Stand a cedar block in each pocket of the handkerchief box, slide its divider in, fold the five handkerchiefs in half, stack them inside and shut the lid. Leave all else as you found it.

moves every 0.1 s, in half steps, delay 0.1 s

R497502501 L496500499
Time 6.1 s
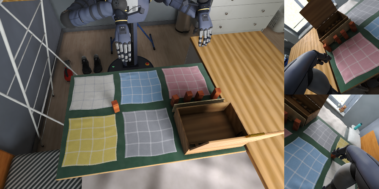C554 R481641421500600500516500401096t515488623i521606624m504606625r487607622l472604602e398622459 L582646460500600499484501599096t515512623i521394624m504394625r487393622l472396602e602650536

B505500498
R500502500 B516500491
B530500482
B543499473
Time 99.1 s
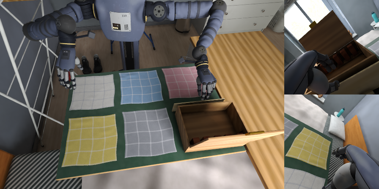C554 R427639374500600500492500400096t515488623i521606624m504606625r487607622l472604602e363621434 L578668371506587451487550586030t515476624i524430625m506430625r490460566l479461560e606616485

L499534504
L499528504
L499516502
hold
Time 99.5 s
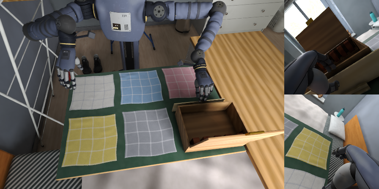C554 R427639374500600500492500400096t515488623i521606624m504606625r487607622l472604602e363621434 L577675372506587451487550586030t515476624i524430625m506430625r490460566l479461560e607618484

hold
hold
L502502501496500499500
L502508501491500497500
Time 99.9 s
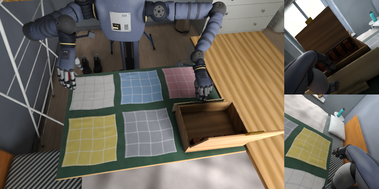C554 R427639374500600500492500400096t515488623i521606624m504606625r487607622l472604602e363621434 L577676372506587450487550586030t515476624i524430625m506430625r490460566l479461560e607618484

L502512501486500497500
L500512500484500497500
L499512502486502497500
L499512502490502499500
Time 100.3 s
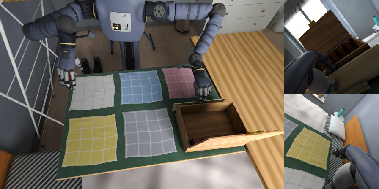C554 R427639374500600500492500400096t515488623i521606624m504606625r487607622l472604602e363621434 L578678372508581442489559580030t515476624i524430625m506430625r490460566l479461560e607620484

L500510500
L500510500498500499500
L500508500
L501506503t500497500i500503500m500503500
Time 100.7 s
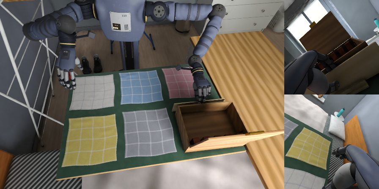C554 R427639374500600500492500400096t515488623i521606624m504606625r487607622l472604602e363621434 L578680372508579439490561578030t515476624i524430625m506430625r490460566l479461560e607621483

L501502503506498500500i500502500m500501500l500500499
L501498503515498501500t500498500i500503500m500502500l500501500
L499494502520500503500t500497500m500502500r500500499l500500499
L499492504524500504500t501492498i499505499m500505499r500500497l500500498
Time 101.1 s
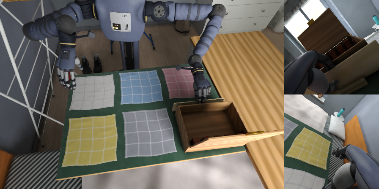C554 R427639374500600500492500400096t515488623i521606624m504606625r487607622l472604602e363621434 L578681373508583445489556582026t515473624i524433625m506432625r490460566l479461560e607621483

L499492502527500503500t500497500i500503500m500504500r499500500l501500500
L499494502527500503500t500497500m500502500
L500494500527500503500t499502502m500501501r500500502l500500501
L498494499525500502500t500499500i500501500m500501500r501500500
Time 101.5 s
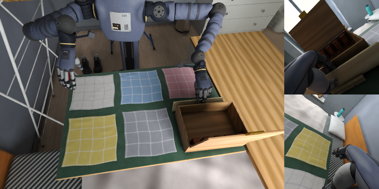C554 R427639374500600500492500400096t515488623i521606624m504606625r487607622l472604602e363621434 L578680374506592461487539591017t516469624i524436625m506436625r490460566l479461559e607619483

L499494496524500504500t500493498i499505499m500505499r500499498l500499498
L500496494524500504500t500498500i500501500m500501500r499500500l501500500
L501496492520500503500t500493498i500503499m500503499r500500499l500500499
L500496494516502502500t500503501i500499500m500500501r500500501l500500501
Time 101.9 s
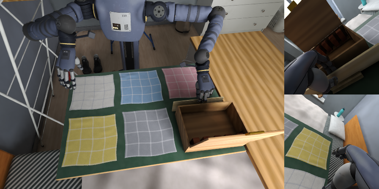C554 R427639374500600500492500400096t515488623i521606624m504606625r487607622l472604602e363621434 L578679373503597478486523596011t515465623i523439625m506439625r490460565l479461559e606623481

Lt500495499i500503499m500503499r500500499l500500499
Lt501491497i499505499m500505498r500500497l501500497
Lt501488496i499507498m500506497l501500497
Lt499506502i501498501m500497501r500500502l500500502
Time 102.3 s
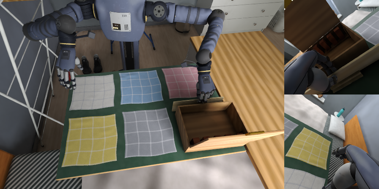C554 R427639374500600500492500400096t515488623i521606624m504606625r487607622l472604602e363621434 L578678373503598483487517598003t516460622i523442624m506442624r490460563l479461557e606626478

Lt499509503i501496502m500496502r500500502l500500502
Lt499510503i501496502m500495502r500500502
L500502500t500504501m500498501r500500501l500500501
Lt501500500i500501500m500498501
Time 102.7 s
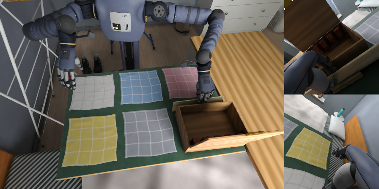C554 R427639374500600500492500400096t515488623i521606624m504606625r487607622l472604602e363621434 L578678373503598483487517598015t515469625i524438626m506440625r490460565l479461558e606626478

Lt500498500r500500501
hold
Lt500499500
hold
Lt500493500i500506500m500505500
hold
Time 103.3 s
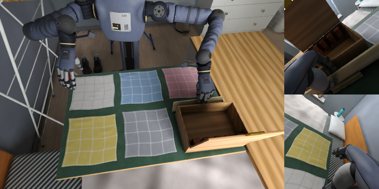C554 R427639374500600500492500400096t515488623i521606624m504606625r487607622l472604602e363621434 L578679373503598483487518598013t515467625i524440626m506439626r490460566l478461559e606626478

Lt500493499i500507499m500506499
Lt500495499i500504499m500506499
Lt500498499i499502499m500506500
Lt501489497i498506498m500503498r500500499
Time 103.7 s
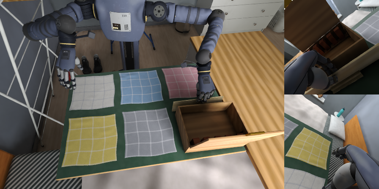C554 R427639374500600500492500400096t515488623i521606624m504606625r487607622l472604602e363621434 L578679373503598483487517598003t515462625i525444626m506444626r490460566l478461559e606626478

Lt502480493i498509497m499506496r500500497l501500497
Lt503473489i497512496m499509494
Li497512495r500500497
L499496502i497513494m499511494r500500497l501499498
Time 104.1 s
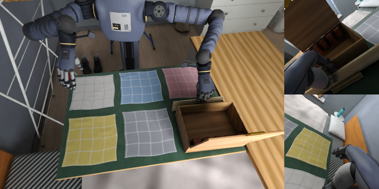C554 R427639374500600500492500400096t515488623i521606624m504606625r487607622l472604602e363621434 L578679373503598483487517598001t515461625i524445626m506445625r490460564l479461557e606626478

L499492502l501499498
L499484504i498513495r500500497l500500498
L499478504r500500497l500500498
L501474504
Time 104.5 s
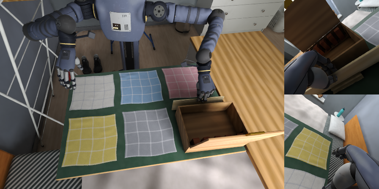C554 R427639373500600500492500400096t515488623i521606624m504606625r487607622l472604602e363621434 L578677373503598483487517598000t515461625i524445626m506445625r490460561l479460555e606625479

L499472504i496512495r500499497l500499498
L499464502502500501500
L501454498504500501500
L504444495508500501500r499499499l500499499
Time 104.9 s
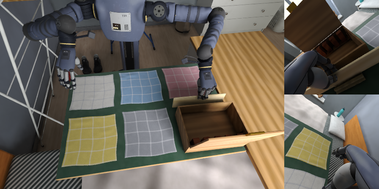C554 R427639374500600500492500400096t515488623i521606624m504606625r487607622l472604602e363621434 L578671374502599483487517598000t515461625i524445626m506445625r490459557l479459552e606624480

L503434491510500501500
L504434489512500502500
L504444489510500501500r500498499
L506462483508502501500
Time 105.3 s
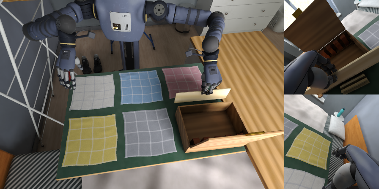C554 R427639374500600500492500400096t515488623i521606624m504606625r487607622l472604602e363621434 L578658372501599490487510599000t514460625i523445626m506445625r490459557l478458552e605629474

L509478475508502501500
L510488461506500500500
L512490449504500499500
L513492439504500499500
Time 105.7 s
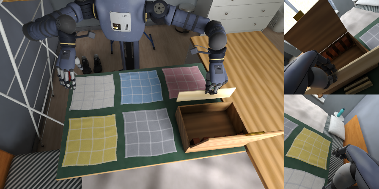C554 R427639374500600500492500400096t515488623i521606624m504606625r487607622l472604602e363621434 L580653367500600496487504599000t514460625i523445626m506445625r490457556l478458551e602636464

L513492433
L513494433503502499500
L512496436
L512498441
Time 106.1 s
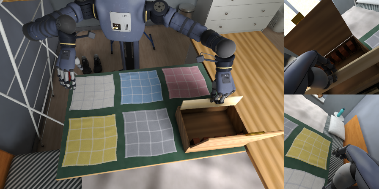C554 R427639374500600500492500400096t515488623i521606624m504606625r487607622l472604602e363621434 L583651354500600499488501599000t514460625i523445626m505445625r490457556l478458551e594639448

L511500445
L510502446
L510504448
L510506448
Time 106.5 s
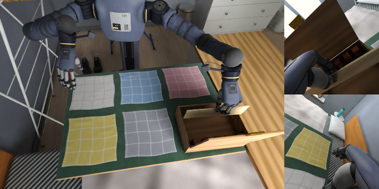C554 R427639374500600500492500400096t515488623i521606624m504606625r487607622l472604602e363621434 L586651341500600499489501599000t514460625i523445626m505445625r490457556l478458551e586638437

L509506450
L508506454
L508508458
L509506463
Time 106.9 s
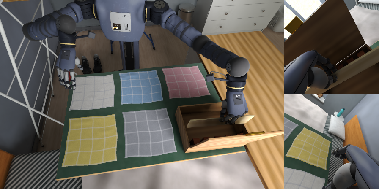C554 R427639373500600500492500400096t515488623i521606624m504606625r487607622l472604602e363621434 L588653331500600499489501599000t514460625i523445626m506445625r490457556l478458551e578634428

L506504470
L503502480
hold
hold
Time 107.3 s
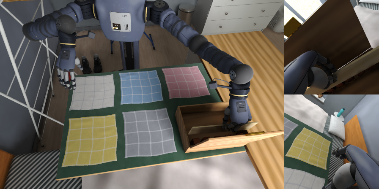C554 R427639373500600500492500400096t515488623i521606624m504606625r487607622l472604602e363621434 L589654324500600499488501599000t514460625i523445626m506445625r490457556l478458551e571629423

hold
hold
L500500500499500502500
L499502502497498503500
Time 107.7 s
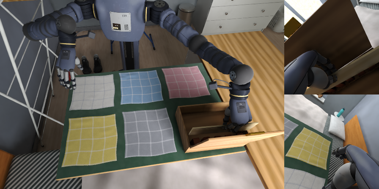C554 R427639374500600500492500400096t515488623i521606624m504606625r487607622l472604602e363621434 L589654324500600499488501599000t514460625i523445626m505445625r490457556l478458551e571629423

L499502502497496503500
L499504502497496503500
L499502502497496503500
L499502502
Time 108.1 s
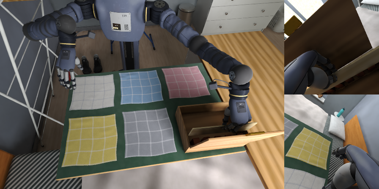C554 R427639374500600500492500400096t515488623i521606624m504606625r487607622l472604602e363621434 L589655324498600497486503599000t514460625i523445626m505445625r490457556l478458551e572631424

hold
hold
hold
L499500502500498500500
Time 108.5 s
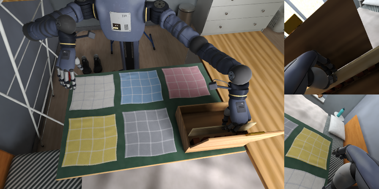C554 R427639374500600500492500400096t515488623i521606624m504606625r487607622l472604602e363621434 L589656324498600496485504599000t514460625i523445626m506445625r490457556l478458551e573632424

L499504502
L499506502501498498500
L498508499
L498508499
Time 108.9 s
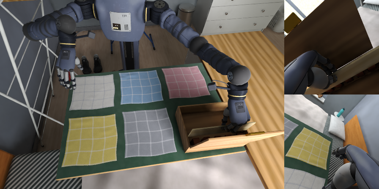C554 R427639374500600500492500400096t515488623i521606624m504606625r487607622l472604602e363621434 L589657324498600496484503599000t514460625i523445626m505445625r490457556l478458551e573633425

L498510499
L499510502t502476490
L499512502
L500510500
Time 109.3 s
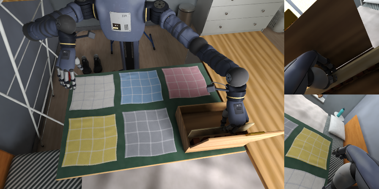C554 R427639374500600500492500400096t515488623i521606624m504606625r487607622l472604602e363621434 L589659324498600496484503599000t514460625i523445626m505445625r490457556l478458551e574634425

L500510500
L500508500
L500506500
hold
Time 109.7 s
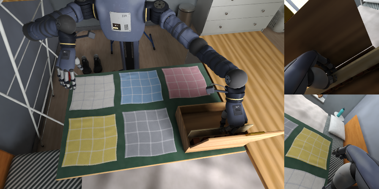C554 R427639374500600500492500400096t515488623i521606624m504606625r487607622l472604602e363621434 L589661324498600496484503599000t514461625i523446626m505445625r490457556l478458551e574636425

hold
L499500502
hold
hold
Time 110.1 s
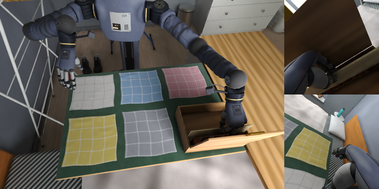C554 R427639374500600500492500400096t515488623i521606624m504606625r487607622l472604602e363621434 L589662324498600496484503599000t514461625i523446626m505445625r490457556l478458551e574636425

hold
L500500500
L500502500
L500506500
L500508500
L499510502
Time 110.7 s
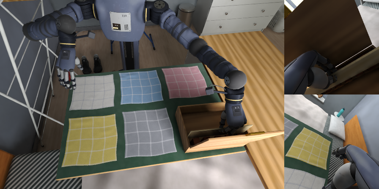C554 R427639374500600500492500400096t515488623i521606624m504606625r487607622l472604602e363621434 L589663324498600496484503599000t514461625i523446626m505445625r490457556l478458551e574636426

L499508502
L500508500
L500506500
hold
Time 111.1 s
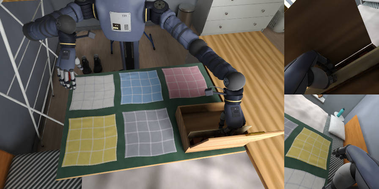C554 R427639374500600500492500400096t515488623i521606624m504606625r487607622l472604602e363621434 L589665324498600496484503599000t514461625i523446626m505445625r490457556l478458551e574637426

hold
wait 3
L500502500e504496501
L500506500e505498504
L499508502
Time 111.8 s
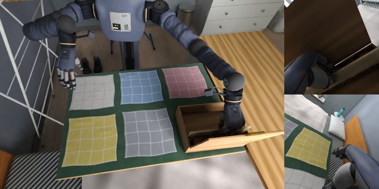C554 R427639374500600500492500400096t515488623i521606624m504606625r487607622l472604602e363621434 L589665324498600496484503599000t514461625i523446626m505445625r490457556l478458551e574637426

L499510502
L500510500
L500510500
L500510500
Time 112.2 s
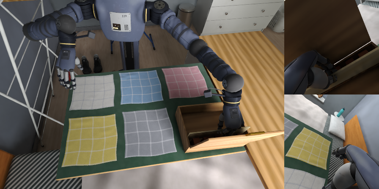C554 R427639374500600500492500400096t515488623i521606624m504606625r487607622l472604602e363621434 L589668324498600496484503599000t514461625i523446626m505445625r490457556l478458551e575638427

L500510500
L500510500
L499512502
L499512502
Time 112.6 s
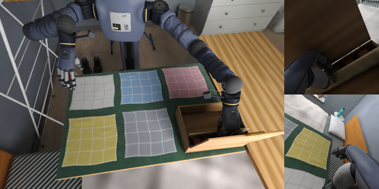C554 R427639374500600500492500400096t515488623i521606624m504606625r487607622l472604602e363621434 L589670324498600496484503599000t514461625i523446626m505445625r490457556l478458551e575639427

L500510500
L500508500
L500508500
L500506500
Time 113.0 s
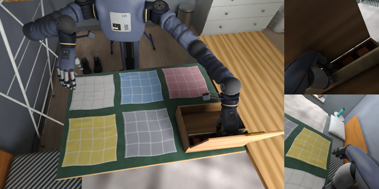C554 R427639374500600500492500400096t515488623i521606624m504606625r487607622l472604602e363621434 L589673324498600496484503599000t514461625i523446626m505445625r490457556l478458551e575641427

L499504502
hold
hold
hold
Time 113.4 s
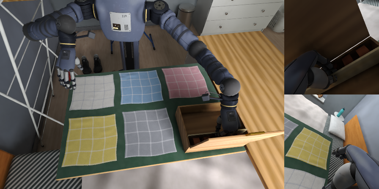C554 R427639374500600500492500400096t515488623i521606624m504606625r487607622l472604602e363621434 L589674324498600496484503599000t514461625i523446626m505445625r490457556l478458551e575641427

L500500500t502484494i499508497m500507496
Lt501496499i500502499m500502499
Lt500501500i500499500m500499500
Lt500502500i500498500m500498500
Lt500503500i500496500m500497500
Lt500505500i500495500m500495500r500501501l500500501
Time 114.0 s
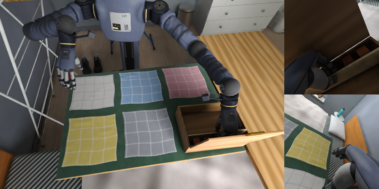C554 R427639374500600500492500400096t515488623i521606624m504606625r487607622l472604602e363621434 L589674324498600496484503599005t514463625i524444626m506443625r490457556l478458551e575641427

Lt500505500i499495500r500502504
Li500497500m500498500r500501503l501502505
Lt501501500r500501507l500501503
Lr500501505
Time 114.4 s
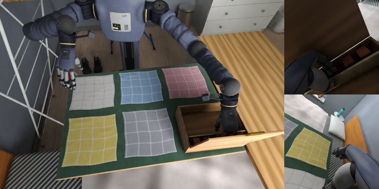C554 R427639374500600500492500400096t515488623i521606624m504606625r487607622l472604602e363621434 L589674324498600496484503599015t514468625i524439626m506439625r490459559l478460554e575641427

Lm501500500r500500504l501502503
Lr500500502l501502503
Lr500500502l501501504
Ll500500502
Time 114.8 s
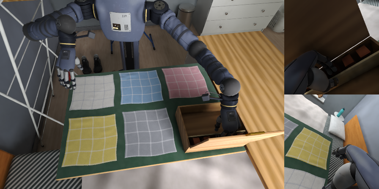C554 R427639374500600500492500400096t515488623i521606624m504606625r487607622l472604602e363621434 L589674324498600496484503599014t515468625i524438626m507439625r490459564l479462558e575641427

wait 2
Rr500497501
Ri501500500m501500500r500476499l501488505 Lr500500501
Ri502500500m502500500r501442481l504457504
Rr502439455l507437481
Ri502500500r503461449l506449456
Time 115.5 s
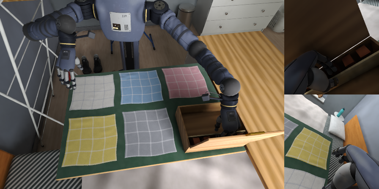C554 R427639374500600500492500400096t515488623i522605624m505606625r487579620l473589608e363621434 L589674324498600496484503599014t515468625i524438626m507439625r490459566l479461559e575641427

Rl503477456
hold
Rl500500494
R499500497t500505501i500491501m500494500r500500496l500501497 L499492502
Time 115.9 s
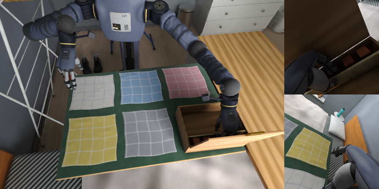C554 R427639374500600500492500400096t515488623i524605624m506606625r490540570l479538563e363621434 L589674324498600496484503599014t515468625i524438626m507439625r490459566l479461559e575641427

R497504490t500512501i500485501m500488500 L495470509499500497500
R496506482501500498500i500486500m500488500 L490450516497500497500
R494510475499498497500t500513500i500489500m500488500 L486446521497502497500
R492512469499498496500t500513500i500490500m500488500 L484454522t500504500i500496500m500496500
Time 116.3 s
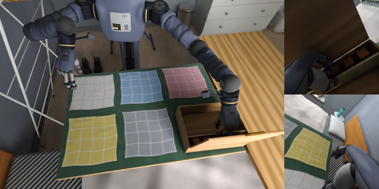C554 R427640371500600500492500400081t515498624i524591625m506596625r490540566l478539560e363622433 L588668326500600495484505599014t515468625i524438626m507439625r490459566l479461559e577641429

R491514465t500512500i500494500m500488500 L474470520t500513500i500488500m500487500
R489516460499498496500t500506500i500495500m500495500 L462486518502502501500t500519500i500481500m500481500
R488518456t500501500i500499500 L446494515t500516499
R483520452499498496500t500508500i500495500m500497500r500501499l501500499 L433494515503504503500
